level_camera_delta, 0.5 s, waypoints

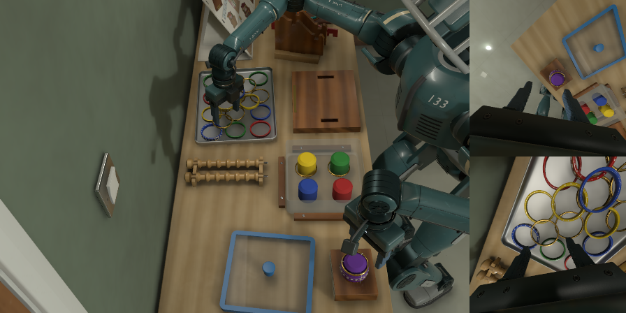R -123 1150 1094, -5 100 -6, 72 8 69, 70. L 188 962 514, 1 100 0, -59 0 81, 60. Base. Camera 1209, -7 78 63, 100 8 0

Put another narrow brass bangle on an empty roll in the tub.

R486502507499500501500 L500500500 B500500500
